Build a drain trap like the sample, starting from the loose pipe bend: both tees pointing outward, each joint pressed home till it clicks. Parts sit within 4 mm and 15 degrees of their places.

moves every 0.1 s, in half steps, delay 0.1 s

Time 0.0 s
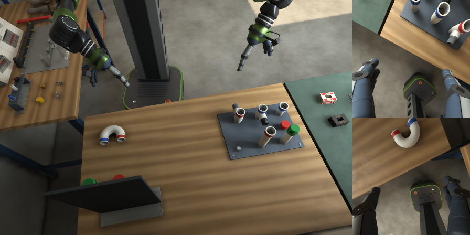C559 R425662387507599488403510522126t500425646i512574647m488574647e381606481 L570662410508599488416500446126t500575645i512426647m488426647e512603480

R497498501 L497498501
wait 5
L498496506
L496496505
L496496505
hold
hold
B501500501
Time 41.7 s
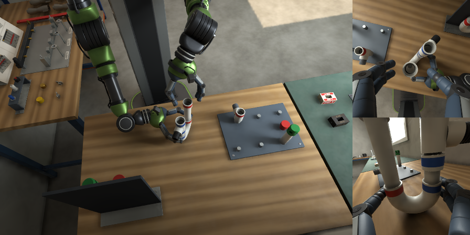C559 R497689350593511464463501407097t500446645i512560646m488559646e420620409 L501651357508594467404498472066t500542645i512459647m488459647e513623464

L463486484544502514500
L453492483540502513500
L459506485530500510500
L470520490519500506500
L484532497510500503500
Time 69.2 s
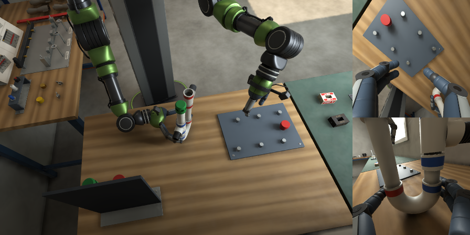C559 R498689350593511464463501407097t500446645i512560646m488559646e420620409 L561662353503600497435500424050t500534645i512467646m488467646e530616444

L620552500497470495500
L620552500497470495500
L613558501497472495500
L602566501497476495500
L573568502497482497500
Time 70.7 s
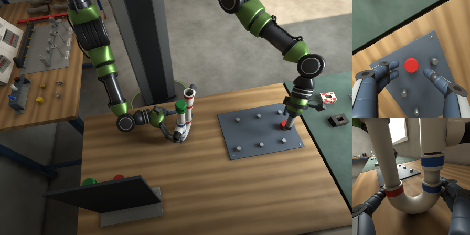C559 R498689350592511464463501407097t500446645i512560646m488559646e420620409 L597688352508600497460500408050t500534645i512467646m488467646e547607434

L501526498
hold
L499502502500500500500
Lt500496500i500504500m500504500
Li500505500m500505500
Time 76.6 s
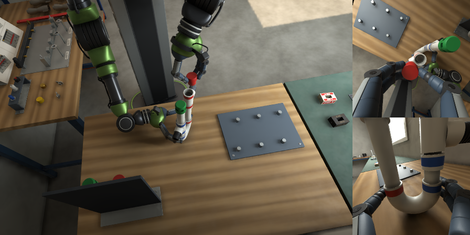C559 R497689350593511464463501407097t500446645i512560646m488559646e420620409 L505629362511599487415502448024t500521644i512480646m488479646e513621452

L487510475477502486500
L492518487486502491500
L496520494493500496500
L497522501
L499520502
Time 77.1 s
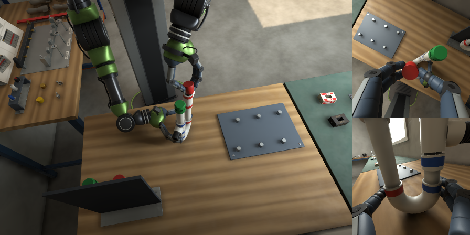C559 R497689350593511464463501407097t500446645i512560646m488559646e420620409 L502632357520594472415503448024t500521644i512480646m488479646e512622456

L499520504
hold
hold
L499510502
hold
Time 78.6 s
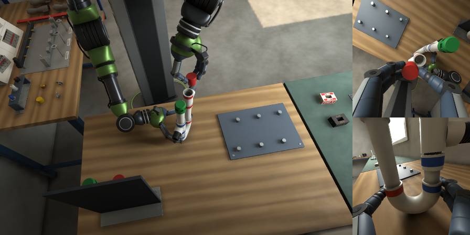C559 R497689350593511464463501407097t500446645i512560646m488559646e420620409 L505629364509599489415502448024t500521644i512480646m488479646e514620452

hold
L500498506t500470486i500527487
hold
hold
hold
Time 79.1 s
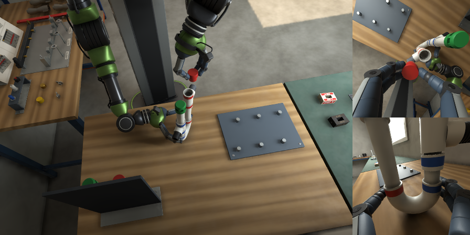C559 R497689350593511464463501407097t500446645i512560646m488559646e420620409 L506629366504600496415502448024t500521644i512480646m488479646e515620450

hold
L495500490
L489500475
L482500457
L479502447
L483510455
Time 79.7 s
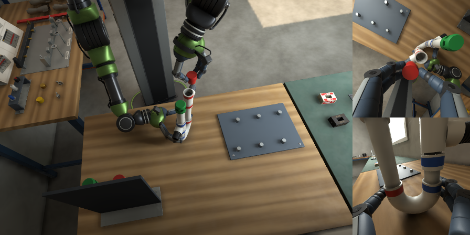C559 R497689350593511464463501407097t500446645i512560646m488559646e420620409 L505629363505600496415502448024t500521644i512481646m488480646e515619447

L488516471
L494520487
L497522497
L499522502
L499520502
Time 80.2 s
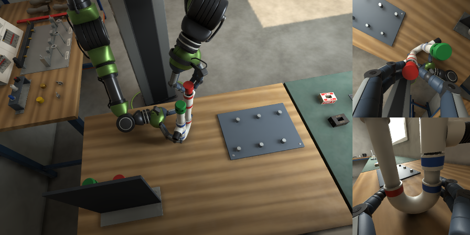C559 R497689350593511464463501407097t500446645i512560646m488559646e420620409 L502632356505600497415502448024t500521644i512481646m488480646e514618443

L499514502
hold
hold
hold
hold
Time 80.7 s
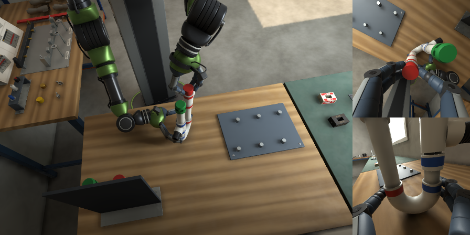C559 R497689350593511464463501407097t500446645i512560646m488559646e420620409 L502635356505600496415502448024t500521644i512481646m488480646e514618444

L499510502
L499520504
L499530504
L499534504t500470487m500530485
L499538504
L499546502t500467483i500526489m500527489
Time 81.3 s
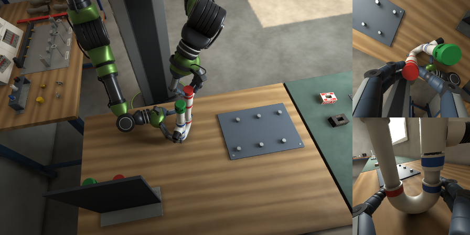C559 R497689350592511464463501407097t500446645i512560646m488559646e420620409 L502638356504600496415502448024t500521644i512481645m488480646e514619446

L499544502
hold
L499542502
Lt500471485
hold
hold
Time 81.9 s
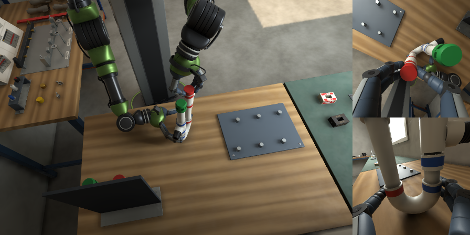C559 R498689350592511463463500407097t500446645i512560646m488559646e420620408 L502639357505600495415502448023t500517641i512478645m488477645e514619446

L500526500
L500512500
L501498498501500503500
L501486498
L500486500
hold
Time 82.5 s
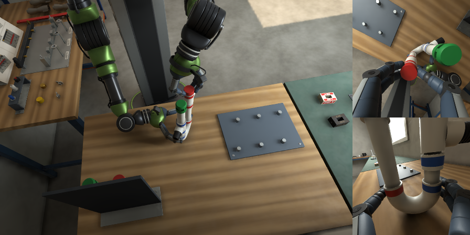C559 R498689350593511464463500407097t500446645i512560646m488559646e420620409 L502638356505600497415502448024t500518642i512478646m488477646e514619445

hold
hold
Lt500483493i500514495m500515495
Lt500499500i500500501m500500501
Lt500501500i500498500m500498500
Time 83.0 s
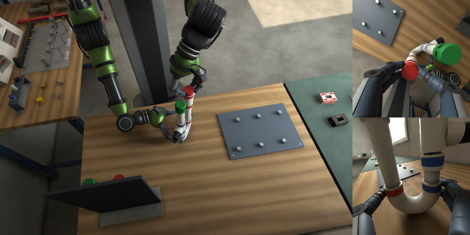C559 R497689350593511464463501407097t500446645i512560646m488559646e419620410 L502638356504600496415502448024t500520643i512479646m488478646e514619445

Lt500502500i500497500m500497500
Lt500503499i500497499m500497499
Lt500508500i500492499m500492499
Lt500510501i500492500m500493500
Lt500507502
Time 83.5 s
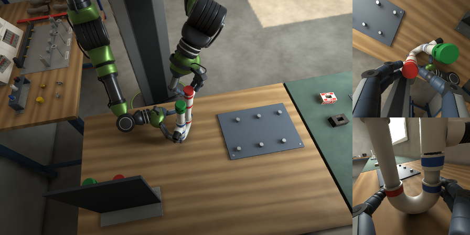C559 R497689350593511464463501407097t500446645i512560646m488559646e420620409 L502637356504600496415502448034t500525643i512475646m488474646e514619445

Lt500504501
Lt500502501
L499488504t500502500i500498500m500498500
L499468504
L500452513500504494500t500498500i500502500m500502500
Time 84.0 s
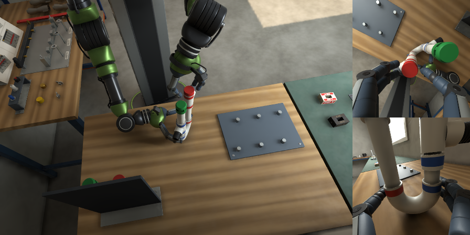C559 R497689350593511464463501407097t500446645i512560646m488559646e420620409 L502636356504600496415502448048t500533645i512468647m488468647e514619445

L502450528499510483500t500493499i500506499m500506499
L503464543498516472500t500498500i500502500m500502500
L504488552498520466500t500492499i500507499m500507499
L504506554498522461500t500502501i500499501m500498501
L503518551498524460500
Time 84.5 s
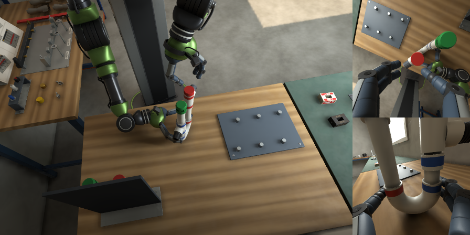C559 R497689350593511464463501407097t500446645i512560646m488559646e420620409 L503629363520598494412515456038t500528645i512472646m488472646e512619445

L502520545498524460500
L500520538498524460500i500498500
L500522534498524460500t500501500
L497522530498524460500
L495522528498524460500
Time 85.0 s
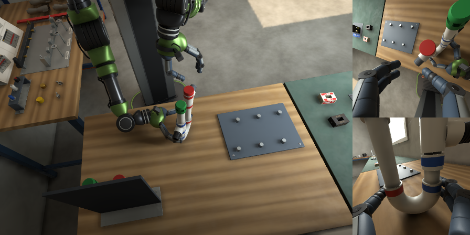C559 R497689350593511464463501407097t500446645i512560646m488559646e420620409 L504633371546588486413541471044t500531646i512470647m488469647e510621455

L494522525498524460500
L495522522496524461500
L493524521496524461500
L494522519496524461500
L493522517498524460500
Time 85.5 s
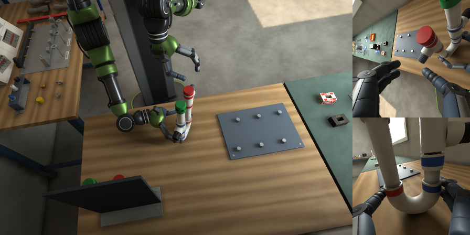C559 R497689350593511464463501407097t500446645i512560646m488559646e420620409 L503638375566571475425564484045t500531646i512470647m488469647e509623464

L493524515498524460500
L492524512498524460500
L492524512496524459500
L491522510496524459500
L489522507496524461500
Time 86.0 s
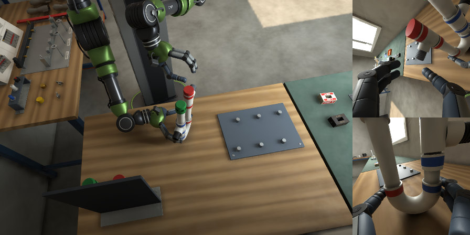C559 R497689350593511464463501407097t500446645i512560646m488559646e420620409 L502642378579548461446584494045t500531646i512470647m488469647e511623471

L489524503498524461500
L488524498498524460500
L487524494498524460500
L488524490498524460500
L490524486498524461500
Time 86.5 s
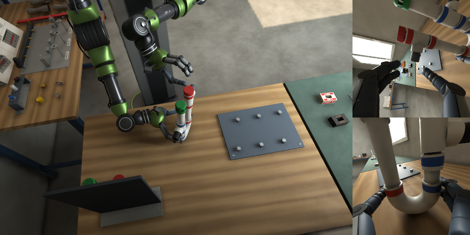C559 R497689350593511464463501407097t500446645i512560646m488559646e420620409 L500647377581523446472596500045t500531646i512470647m488469647e513623474

L500522479497522463500
L514520471497520470500
L526514466498514479500
L534508465
L533504471
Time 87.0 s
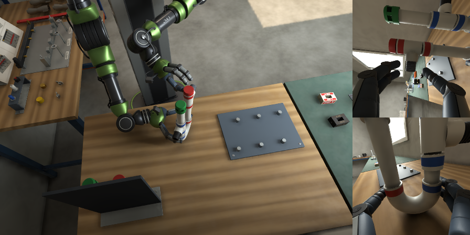C559 R497689350593511464463501407097t500446645i512560646m488559646e420620409 L502651371576504435495600501045t500531646i512470647m488469647e513623474

L522500484
L510500495
Ri500464499m500463499
Lt500495500i500505500m500506500
hold
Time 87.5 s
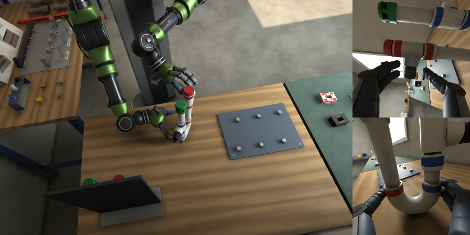C559 R497689350593511464463501407097t500446645i512560646m488559646e420620409 L505651367575504434496600501045t500531646i512470647m488469647e513623474

Lt500495500i500505500
Lt500495500i500505500m500506500
Lt500495500i500505500m500506500
Lt500495500i500505500m500506500
Lt500495500i500502500m500506500
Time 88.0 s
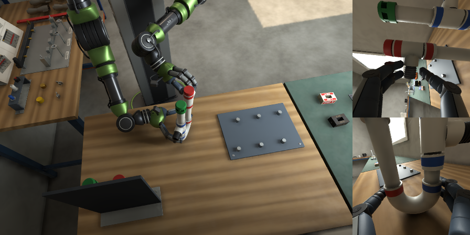C559 R497689350593511464463501407097t500446645i512560646m488559646e420620409 L505651367575504434496600501029t500523646i512476647m488478647e513623474

Lt500495500i500500499m500506500
Lt500495500m500506500
Lt500495500m500501500
Lt500499500i500501500m500503499
Lt500494497i500506499m500508497
Lt500488495i500510498m500513495
Lt500485493i500513496m500516494
hold
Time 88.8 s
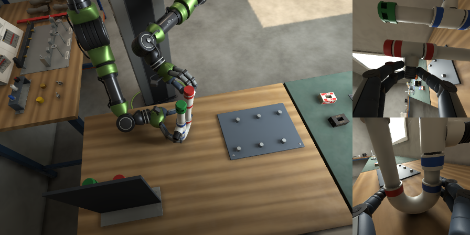C559 R497689350593511464463501407096t500446645i512560646m488559646e420620409 L505651367575504434496600501019t500517645i512478646m488483647e513623474

Lt500485494
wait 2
R502498501504502506500 L508496496504502506500
R499494502509504511500 L516490488509504511500
R494490506517506520500 L526488483514506521500
R486488510521510528500 L529488480519508527500
R479486514523512533500 L526492479523510533500
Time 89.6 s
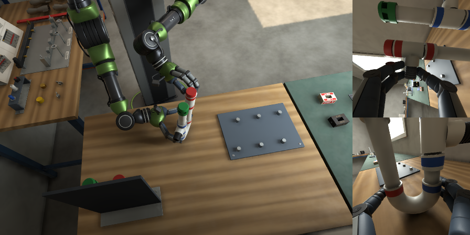C559 R497689350591518463462503408097t500446645i512560646m488559646e418621415 L507651366574511433491599506018t500517645i512479646m488484647e514623475

R471488518524512535500 L521498481524512535500
R466492521524512535500 L516504482524512537500
R464496522524514535500 L512512483524512537500
R462498521525514533500 L508518482524512535500
R461500523525514533500 L505524483526512536500
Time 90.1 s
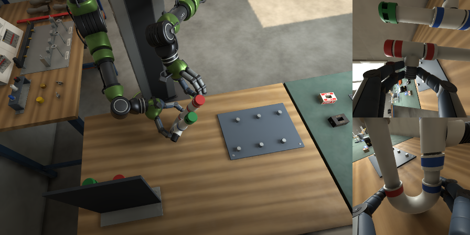C559 R491688353580547462453509412097t500446645i512560646m488559646e412623431 L512652361562540432468591524018t500517645i512479646m488484647e513623475

R461502523524512535500 L503532484526512536500
R460504525524512535500 L500536485526512536500
R461504523524512535500 L499542485526512538500
R462506521524514535500 L497546484526512538500
R465506518524512535500 L497550482526512538500
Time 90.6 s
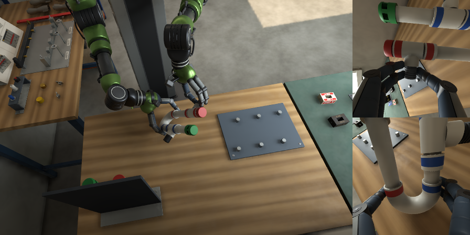C559 R482690358561572467443511419097t500446645i512560646m488559646e409623439 L512659357542566438449574544018t500517645i512479646m488484647e512623468

R469508517524512535500 L497554482524512535500
R472508514524512535500 L497558482526512536500
R475510513524512537500 L497560482526510536500
R480510510524512537500 L498564480526510536500
R483512507524512535500 L498568479524512535500
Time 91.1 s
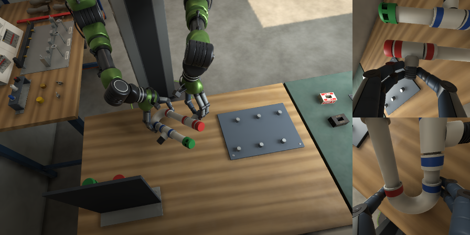C559 R475692362537590478433509426097t500446645i512560646m488559646e409623438 L511672353517585450437549561018t500517645i512479646m488484647e513622457

R486514506524512535500 L498572479524512537500
R489516503524512535500 L497574478524512537500
R493520502526512536500 L496578480526512536500
R496520501524512535500 L496576480525512533500
R498520499520510529500 L497568484522508530500
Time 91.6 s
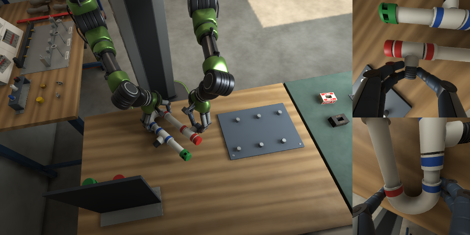C559 R471696363511599494425504434097t500446645i512560646m488559646e413623430 L510688348490593466434519573018t500516645i512479646m488484647e518616439

R500516500515506524500 L497554491516506522500
R499510502 L498532499510504514500
hold
hold
R499502504500500500500
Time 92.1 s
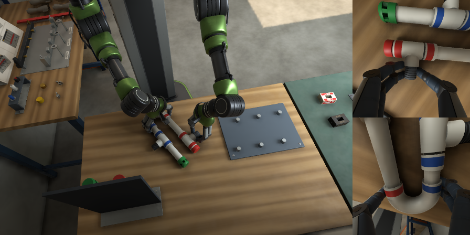C559 R470699363496600504422499438096t500446645i512560646m488559646e417623423 L509698345474594477436501577018t500516645i512479646m488484647e522606421

hold
hold
R499504502t500521500i500482501m500481501 L499504504t500493498i500506499m500507498
Rt500501500i500500501m500500501 Lt500499500i500500501m500500501
Rt500499500i500501500m500501500 Lt500501500i500498500m500498500
Rt500497500i500502500m500502500 Lt500502500i500497500m500497500
